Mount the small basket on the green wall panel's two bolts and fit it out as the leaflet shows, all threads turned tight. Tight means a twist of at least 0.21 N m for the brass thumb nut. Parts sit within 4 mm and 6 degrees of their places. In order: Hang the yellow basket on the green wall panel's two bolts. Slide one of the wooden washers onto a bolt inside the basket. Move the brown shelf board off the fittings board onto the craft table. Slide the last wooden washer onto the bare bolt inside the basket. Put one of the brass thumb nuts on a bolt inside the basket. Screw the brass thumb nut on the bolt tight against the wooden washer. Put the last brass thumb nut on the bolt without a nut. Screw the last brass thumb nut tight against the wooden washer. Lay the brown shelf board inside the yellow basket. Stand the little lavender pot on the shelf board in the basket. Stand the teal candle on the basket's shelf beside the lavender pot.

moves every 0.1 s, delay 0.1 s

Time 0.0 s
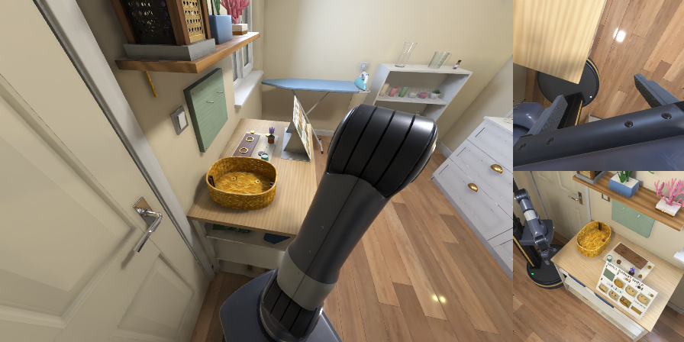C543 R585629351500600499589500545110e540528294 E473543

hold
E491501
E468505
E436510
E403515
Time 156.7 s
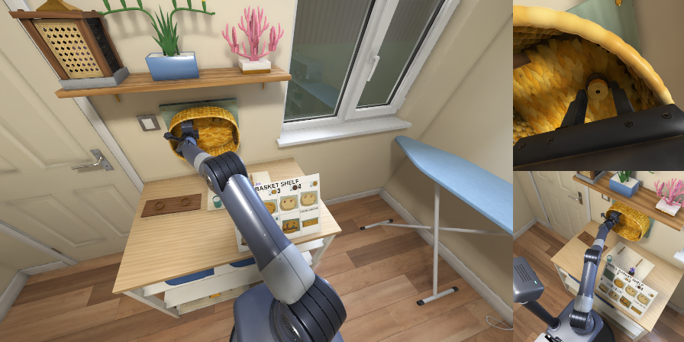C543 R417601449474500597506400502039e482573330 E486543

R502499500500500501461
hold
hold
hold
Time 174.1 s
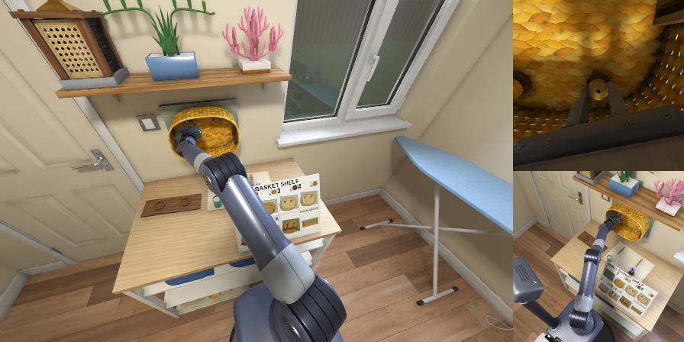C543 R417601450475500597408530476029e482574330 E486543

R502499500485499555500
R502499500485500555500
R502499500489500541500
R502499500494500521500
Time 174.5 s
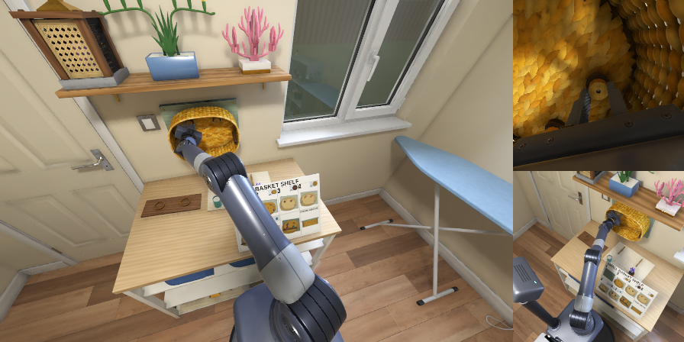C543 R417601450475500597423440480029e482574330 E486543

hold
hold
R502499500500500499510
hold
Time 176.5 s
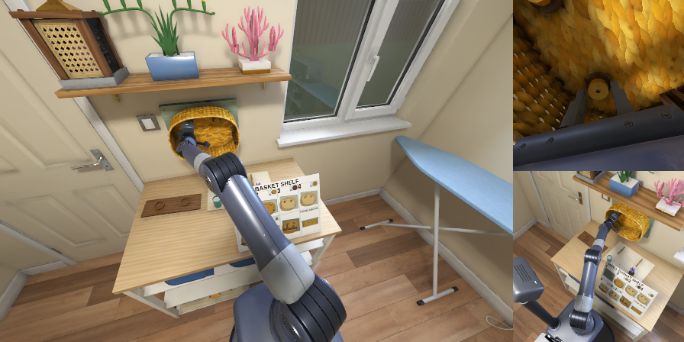C543 R417601450475500597492600498039e482574330 E486543

R501499499514500445500
R501498499514500445500
R501498499515500445500
R502499499515500444500
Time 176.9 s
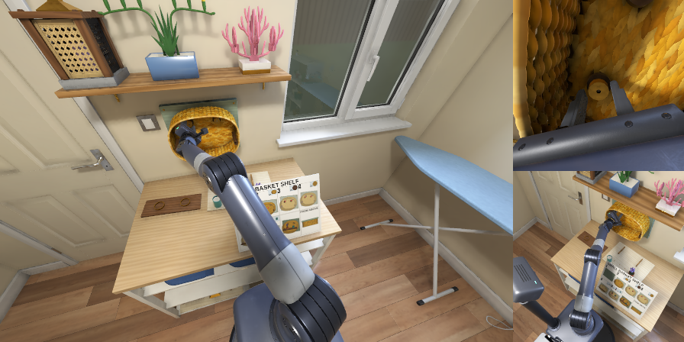C543 R417601450475501597568571518039e482574330 E486543

R502499499514500448500
R502498499509500467500
hold
R501499499
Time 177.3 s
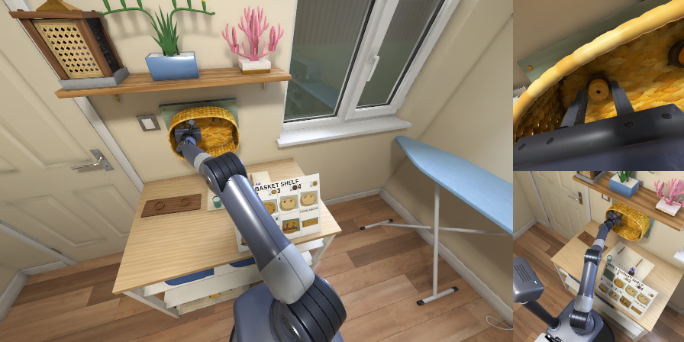C543 R417601450475500597597506525039e482574330 E486543

hold
R501499499500500500500
hold
R502499499500500500461
hold
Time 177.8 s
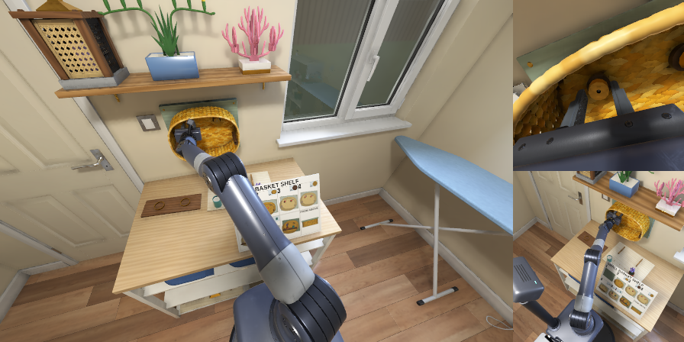C543 R417601450475501597597504525039e482574330 E486543

hold
hold
hold
hold
R502498499497500512500
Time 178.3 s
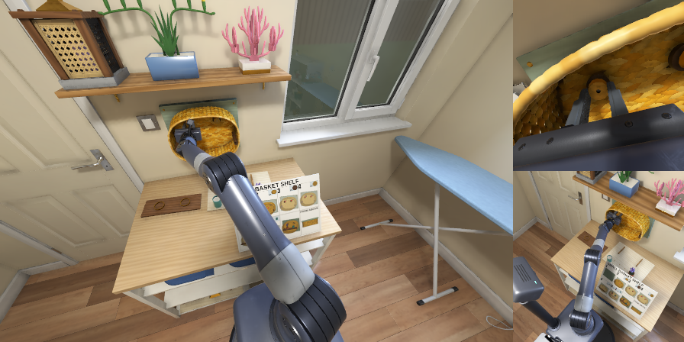C543 R417601450475501597597504525029e482574330 E486543

R502498499492500533500
R502498499488500547500
R502498499486500551500
R502498499486500553500
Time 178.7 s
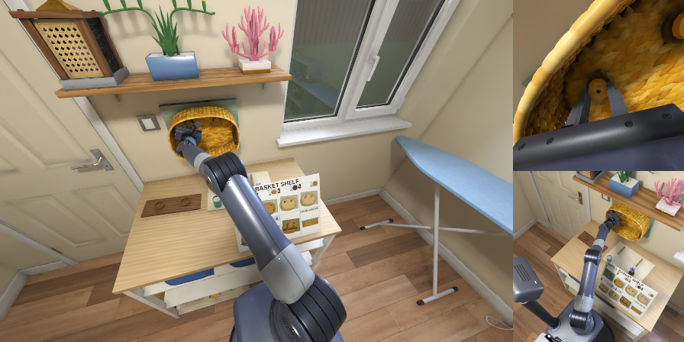C543 R417601450475500597586546522029e482574330 E486543

R502499499486500552500
R502499499486500553500
R502499499486500553500
R502499499486500553500
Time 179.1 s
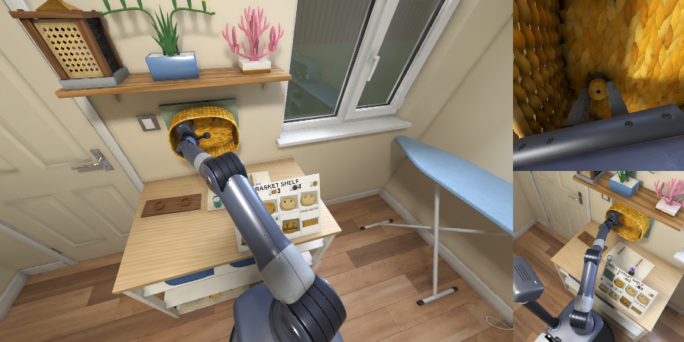C543 R417601450474500597527596507029e482574330 E486543

R502499499486500552500
R502499499486500552500
R502499499486500552500
R502499499485500552500
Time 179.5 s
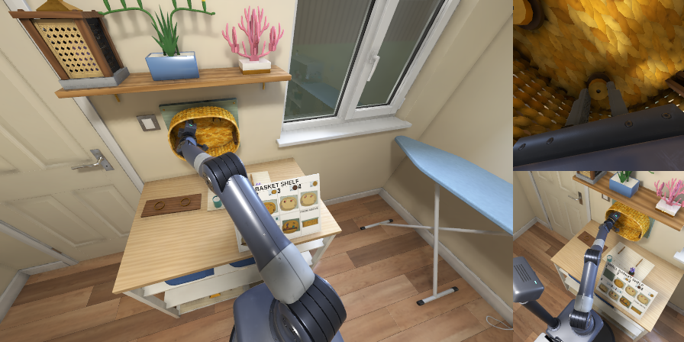C543 R417601450475500597459591490029e482574330 E486543

R502499499486500551500
R502499499486499552500
R502499499486499553500
R502499499489500541500
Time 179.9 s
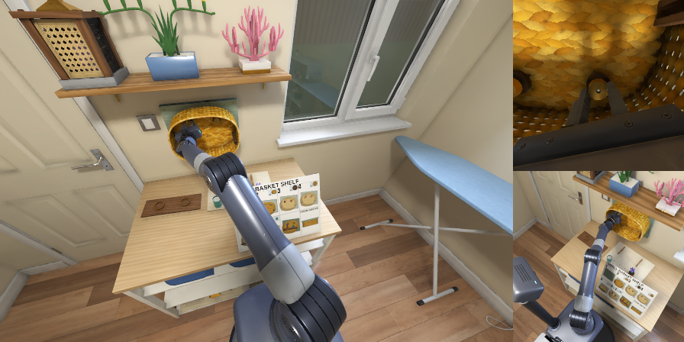C543 R417601450475500597406522476029e482574330 E486543

R502499499494500521500
R502499499498500507500
hold
hold
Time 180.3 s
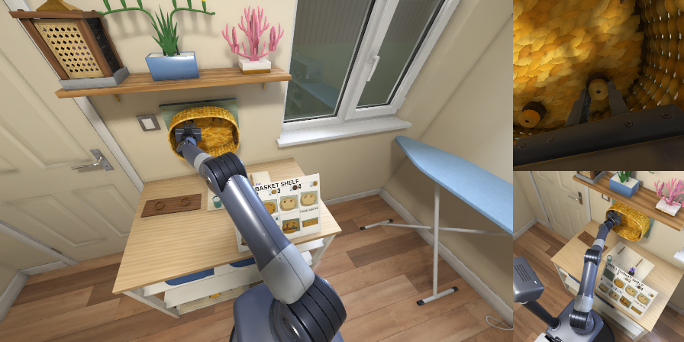C543 R417601450475500597404486475029e482574330 E486543

R502498499499500503512
hold
hold
hold
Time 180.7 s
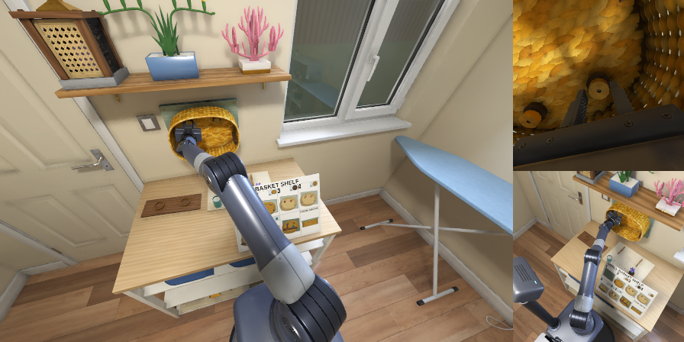C543 R417601450475500597405484475041e482574330 E486543

R502499494500500500500
R504499487
R512499484502500494500
R522499488505500483500
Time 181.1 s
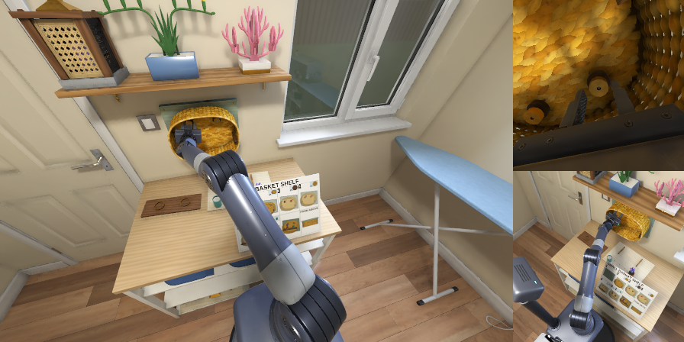C543 R418601447475500597404485475041e482571329 E486543

R532499496507500473500
R539499504509500465500
R541499508510501461500
R541499510510501460500
